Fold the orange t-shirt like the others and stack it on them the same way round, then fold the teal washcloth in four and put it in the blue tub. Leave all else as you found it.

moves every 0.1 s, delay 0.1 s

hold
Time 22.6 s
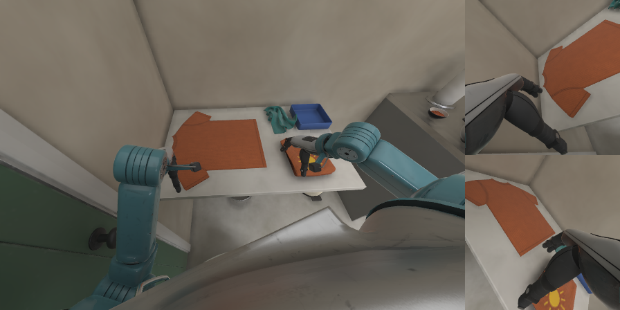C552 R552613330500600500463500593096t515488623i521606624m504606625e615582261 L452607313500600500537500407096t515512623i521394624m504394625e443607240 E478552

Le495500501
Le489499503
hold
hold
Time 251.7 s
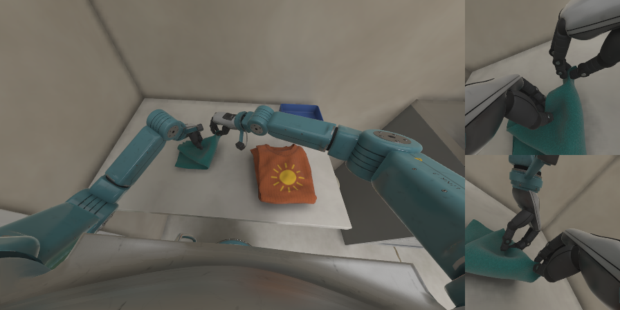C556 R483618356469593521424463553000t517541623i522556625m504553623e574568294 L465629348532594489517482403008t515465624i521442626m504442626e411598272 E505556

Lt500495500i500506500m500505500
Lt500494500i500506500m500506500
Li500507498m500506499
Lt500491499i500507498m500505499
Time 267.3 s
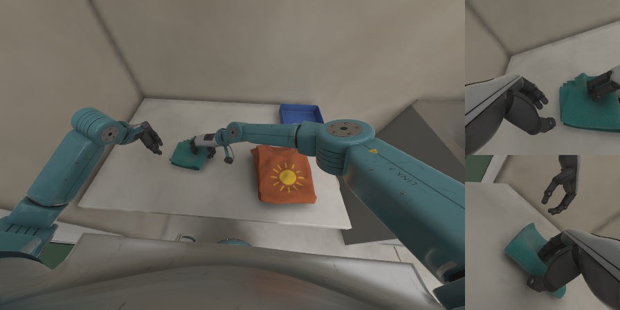C556 R466636342475597507407474526044t515517624i521576626m504577625e554565297 L430616335530595493534482408030t515476624i521431625m504431625e388591256 E505556

R498501501501500502500t501519496i500487497m500493498
R498500500t501515497i500489498m500493499
R498500501500500500500t501510497i500491498m500494499
R497499501499500499500m500495500e497503499
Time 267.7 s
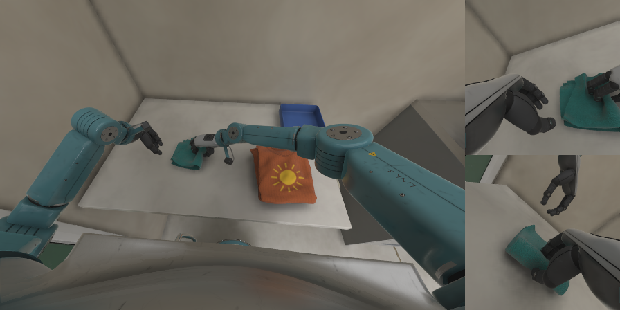C556 R465636342473596508408472526017t516534622i521564624m504570624e554567296 L430616335530595493534482408030t515476624i521431625m504431625e388591256 E505556

R497499501499500498500t500506499i500493499m500495500e496502499
R498500500t500506499e496500499
R498499500500500499500t500508498i499493498m500496499e497500500
R498500500t500509497i499492498m500495499e498504498
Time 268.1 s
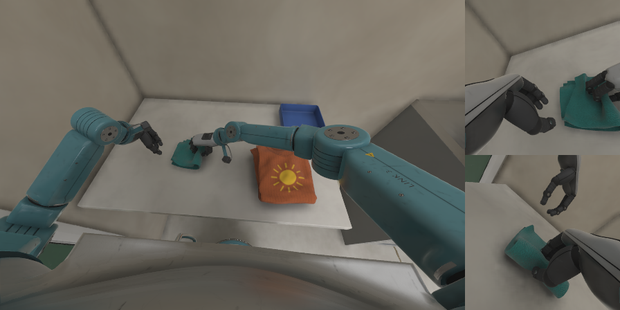C556 R464635342474596507407473526013t516535622i521561624m504565624e553568296 L430616335530595493534482408030t515476624i521431625m504431625e388591256 E505556

R498501501500500501500t500508498i500493498
Rt500506499i500495499m500497500
R499500500t500505499i500496499
Rt500503500i500497500m500498500
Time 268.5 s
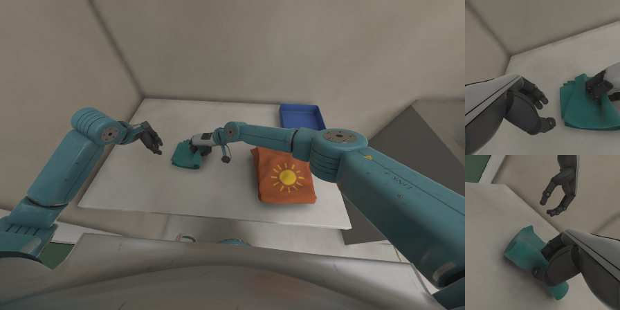C556 R464635343474596507407473526011t516535623i521561624m504563624e552569295 L430616335530595493534482408030t515476624i521431625m504431625e388591256 E505556

Rt500501500i500498500m500499500
hold
R499501500t500504499i500496499m500497499
Rt500506498
R498501500t500512496i500492497m500495498e498506498
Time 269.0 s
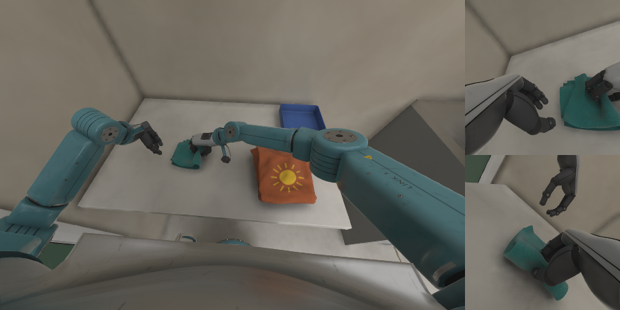C556 R463635342474596507407473526013t516534623i521560625m504563625e552569295 L430616335530595493534482408030t515476624i521431625m504431625e388591256 E505556

Rt501515495i499490497m501495498e498507497
R499502500
hold
R499502500m500495499
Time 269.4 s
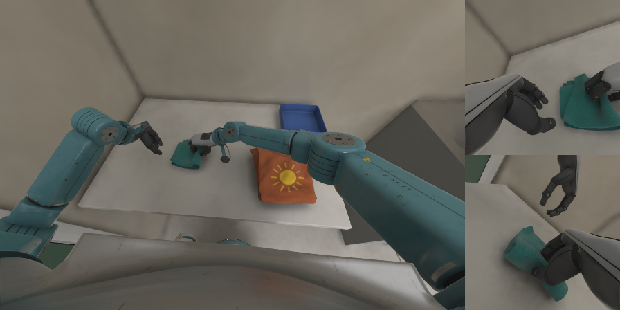C556 R463635343474596507407473526010t516535623i520559625m505561624e552571294 L430616335530595493534482408030t515476624i521431625m504431625e388591256 E505556

hold
Rt501515495
Ri500490496m500495498
hold
hold
Ri500490497
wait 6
R499498500
R498494500500499501500t501516495
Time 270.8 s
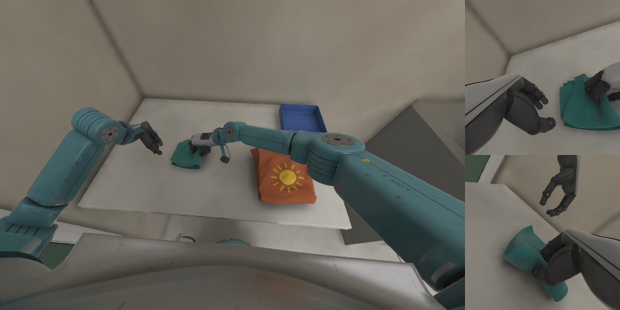C556 R463635343474596507408473527009t516535623i521558625m504561625e551571294 L430616335530595493534482408030t515476624i521431625m504431625e388591256 E505556

R498491500501500502500m500495498e504502501
R498489501501500502500
R497487501501500502500i499489496m500495499
R496485502501500503500
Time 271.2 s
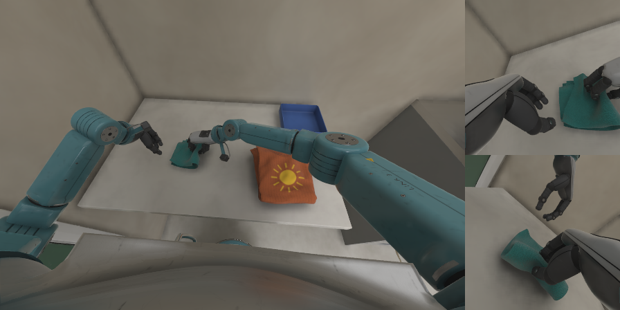C556 R462631343471595508408470526008t516536623i521559625m504560624e553571294 L430616335530595493534482408030t515476624i521431625m504431625e388591256 E505556

R496485501501500503500t501515495m500495498
R496485501501500503500m500495498
R495486501501500503500t501516495
R495488502500500503500
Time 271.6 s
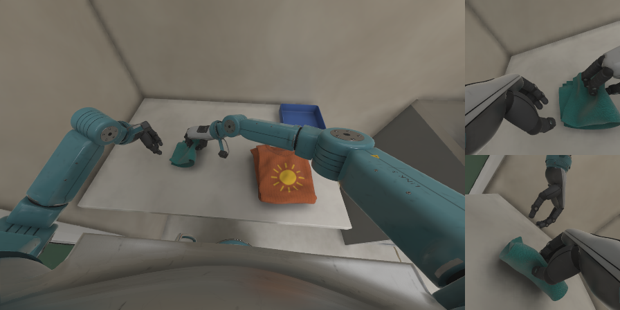C556 R460624343467594510410466525008t516536624i521559625m504559625e555568296 L430616335530595493534482408030t515476624i521431625m504431625e388591256 E505556

R496490502500500503500i500488496
R497492501t501516494m501494498
hold
R499498500501500501500i499487495
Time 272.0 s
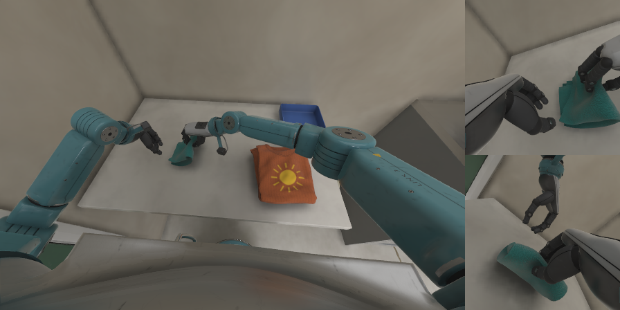C556 R458621344465593510411463525007t517537624i522559625m504559625e554568296 L430616335530595493534482408030t515476624i521431625m504431625e388591256 E505556

hold
hold
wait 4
R499494501
R498487501500501501500
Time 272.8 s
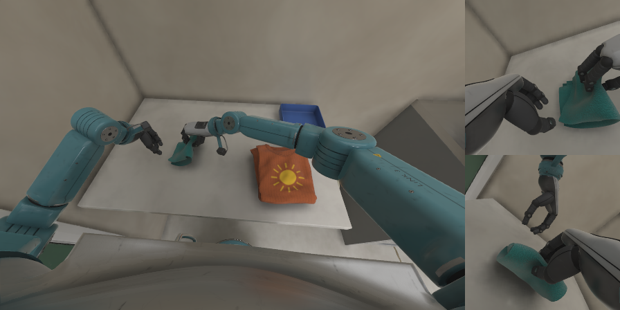C556 R458620344464593510411462525007t517537624i522559625m505559625e555568296 L430616335530595493534482408030t515476624i521431625m504431625e388591256 E505556

R498483502500501502500
R499483502500501502500
R499482502501502502500
R499481503501502502500
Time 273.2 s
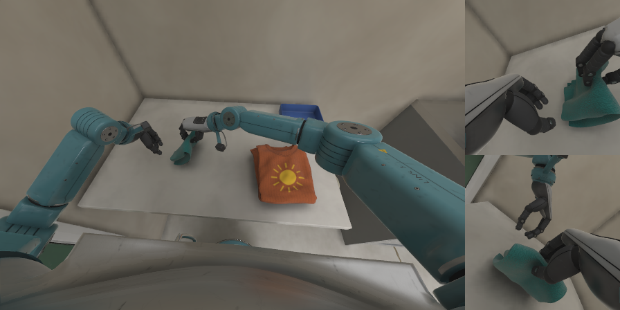C556 R457613345462592511412460527007t517537624i522559625m505559625e557563298 L430616335530595493534482408030t515476624i521431625m504431625e388591256 E505556

R499482503501502503500e504487505
R500483504
R501484505501503502500
R503485505500504502500
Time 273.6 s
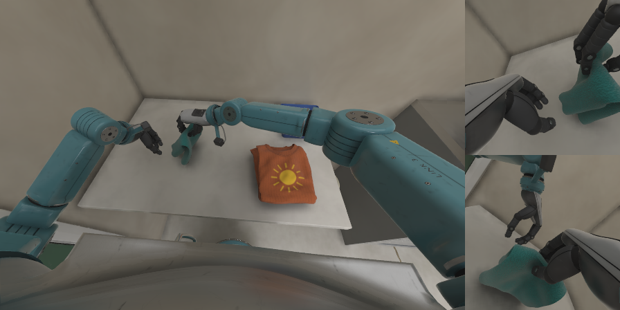C556 R457606346460590514414457528007t517537624i522559625m505559625e558559299 L430616335530595493534482408030t515476624i521431625m504431625e388591256 E505556

R506486506500505502500
R508486507501505502500
R512486508501506501500e512484503
R517486510500507501500e516492501
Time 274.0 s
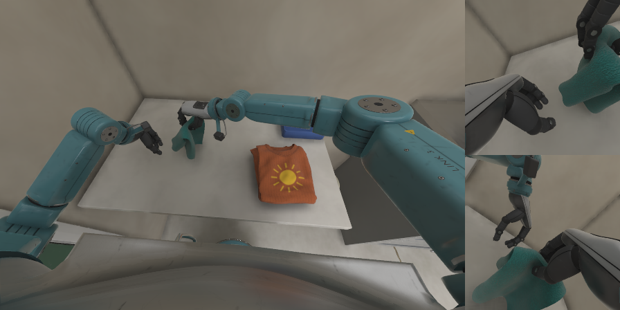C556 R459600349458589517417455534007t516537624i522559625m505559625e561553301 L430616335530595493534482408030t515476624i521431625m504431625e388591256 E505556

R521487511500507501500e519499498
R524487512501507501500e521501497
R526487513501507502500
R529489513501507502500
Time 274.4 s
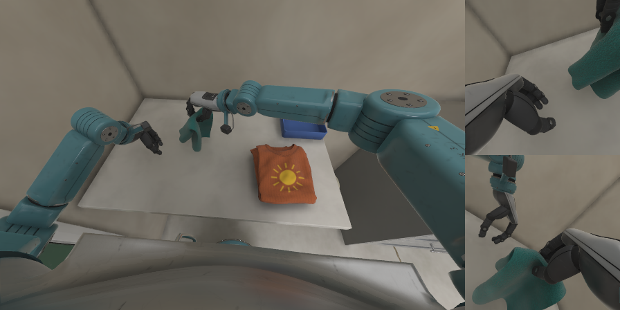C556 R469594354459588523422453542007t516537624i522559625m505559626e571551300 L430616335530595493534482408030t515476624i521431625m504431625e388591256 E505556

R530490513501507501500
R531491513500508501500
R531492513500508502500
R530494513501508501500
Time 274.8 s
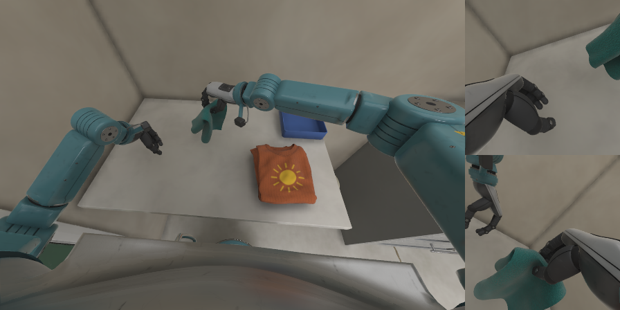C556 R480590360460587527428452549007t516537624i522559625m505560626e579552298 L430616335530595493534482408030t515476624i521431625m504431625e388591256 E505556

R529496513501508501500
R528497512501509501500
R528498511501509501500
R528498511500509500500
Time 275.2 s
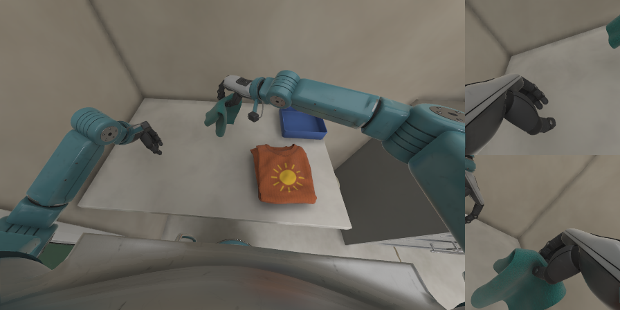C556 R493588365462586533435450557007t515537623i522559625m505560626e586555295 L430616335530595493534482408030t515476624i521431625m504431625e388591256 E505556

R529498511500510500500
R529498511501510500500
R530498511501510500500
R530498512501509500500
